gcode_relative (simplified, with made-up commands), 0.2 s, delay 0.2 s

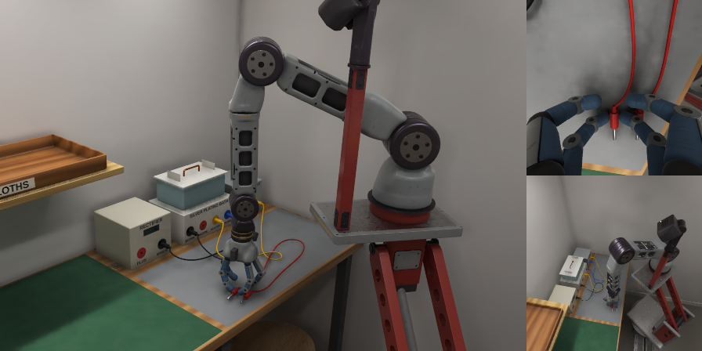R 257 407 14, 0 2 -100, -61 -79 -1, 30, tips 18 -23 131, 18 23 131, -18 14 146, -18 -15 146. Base. Camera -1076 689 861, 91 -23 -35, -23 -97 5

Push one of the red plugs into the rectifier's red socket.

G91 G1 X0.0 Y0.0 Z0.0 A0.0 B0.0 C0.0 S29.5
